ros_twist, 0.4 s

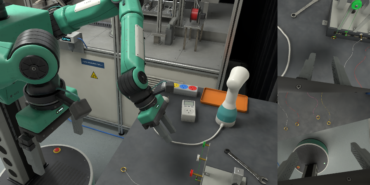R 598 -322 319, 0 0 -100, 0 -100 0, 110. L 742 -14 149, 61 4 -79, 6 -100 -1, 34. Camera 899 -569 699, -36 74 -56, 90 44 0

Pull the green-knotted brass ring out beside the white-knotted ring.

right_twist: {linear: {x: 0.000, y: 0.000, z: 0.000}, angular: {x: 0.00, y: 0.00, z: 0.00}}
right_gripper: {position: 0.110}
left_twist: {linear: {x: 0.097, y: -0.079, z: -0.125}, angular: {x: 0.01, y: -0.25, z: 0.03}}
left_gripper: {position: 0.034}
